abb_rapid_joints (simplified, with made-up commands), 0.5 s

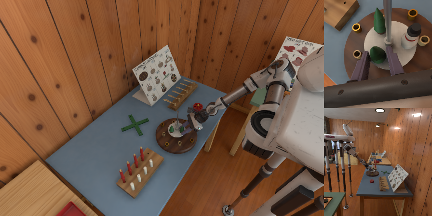R joints 88 112 -130 133 -60 3 137, 606 -87 87, 49 49 -72, 71 -70 1, 33. Torso joints 666. Base. Camera 310 548 990, 40 -57 -72, -82 -58 0
MoveAbsJ [87.7,111.9,-129.7,133.1,-59.9,3.4,136.6], v10, fine, tool0;
g_MoveTo 32.8;
Set_torso [666.3];
Set_base [0.0,0.0,0.0];

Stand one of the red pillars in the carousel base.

MoveAbsJ [92.2,112.1,-125.3,134.5,-60.4,7.5,137.2], v40, fine, tool0;
g_MoveTo 42.3;
Set_torso [664.5];
Set_base [-0.1,0.0,0.0];
